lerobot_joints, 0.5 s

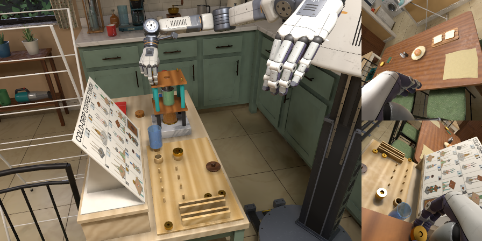R joints -21 70 28 68 107 -80 -78, 380 -639 295, 0 0 -100, 71 70 0, 19, tips 15 30 124, 23 63 125, 6 64 125, -9 40 59, -21 41 54. L joints 99 29 -74 108 67 -98 74, 539 57 562, 0 0 -100, -100 0 0, 96, tips 15 12 123, 21 -106 124, 4 -106 125, -13 -107 122, -28 -104 102. Torso joints 869. Base. Camera 999 305 773, -53 -67 -52, -76 64 -5
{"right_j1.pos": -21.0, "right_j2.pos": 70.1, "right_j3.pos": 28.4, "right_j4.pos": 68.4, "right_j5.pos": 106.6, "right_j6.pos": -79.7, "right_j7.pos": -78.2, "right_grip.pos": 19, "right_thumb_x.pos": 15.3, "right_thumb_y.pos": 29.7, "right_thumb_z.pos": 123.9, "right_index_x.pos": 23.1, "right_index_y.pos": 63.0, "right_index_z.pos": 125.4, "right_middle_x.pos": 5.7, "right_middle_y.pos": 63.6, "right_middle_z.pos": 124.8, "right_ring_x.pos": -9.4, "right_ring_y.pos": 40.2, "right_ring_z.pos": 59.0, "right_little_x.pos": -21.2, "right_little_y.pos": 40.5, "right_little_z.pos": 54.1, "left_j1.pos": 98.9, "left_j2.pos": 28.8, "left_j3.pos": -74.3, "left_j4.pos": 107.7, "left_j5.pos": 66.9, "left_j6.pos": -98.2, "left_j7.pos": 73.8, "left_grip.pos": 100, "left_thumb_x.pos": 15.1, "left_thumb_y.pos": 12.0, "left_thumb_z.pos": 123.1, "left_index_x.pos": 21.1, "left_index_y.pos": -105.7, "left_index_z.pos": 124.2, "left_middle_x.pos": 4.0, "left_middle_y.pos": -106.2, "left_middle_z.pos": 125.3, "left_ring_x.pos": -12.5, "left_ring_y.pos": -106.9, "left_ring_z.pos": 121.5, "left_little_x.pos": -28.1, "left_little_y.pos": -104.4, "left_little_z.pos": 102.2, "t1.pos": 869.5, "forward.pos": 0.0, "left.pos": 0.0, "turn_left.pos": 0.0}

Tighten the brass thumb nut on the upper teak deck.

{"right_j1.pos": -32.5, "right_j2.pos": 63.6, "right_j3.pos": 41.8, "right_j4.pos": 81.3, "right_j5.pos": 95.1, "right_j6.pos": -67.6, "right_j7.pos": -50.7, "right_grip.pos": 3, "right_thumb_x.pos": 19.1, "right_thumb_y.pos": 61.7, "right_thumb_z.pos": 110.0, "right_index_x.pos": 21.4, "right_index_y.pos": 45.3, "right_index_z.pos": 119.1, "right_middle_x.pos": 5.8, "right_middle_y.pos": 47.0, "right_middle_z.pos": 117.9, "right_ring_x.pos": -10.4, "right_ring_y.pos": 41.3, "right_ring_z.pos": 57.0, "right_little_x.pos": -21.5, "right_little_y.pos": 41.8, "right_little_z.pos": 50.5, "left_j1.pos": 98.8, "left_j2.pos": 28.8, "left_j3.pos": -74.4, "left_j4.pos": 107.7, "left_j5.pos": 66.9, "left_j6.pos": -98.2, "left_j7.pos": 73.9, "left_grip.pos": 100, "left_thumb_x.pos": 15.1, "left_thumb_y.pos": 12.0, "left_thumb_z.pos": 123.1, "left_index_x.pos": 21.1, "left_index_y.pos": -105.7, "left_index_z.pos": 124.2, "left_middle_x.pos": 4.0, "left_middle_y.pos": -106.2, "left_middle_z.pos": 125.3, "left_ring_x.pos": -12.5, "left_ring_y.pos": -106.9, "left_ring_z.pos": 121.5, "left_little_x.pos": -28.1, "left_little_y.pos": -104.4, "left_little_z.pos": 102.2, "t1.pos": 869.6, "forward.pos": 0.0, "left.pos": -0.1, "turn_left.pos": 0.0}
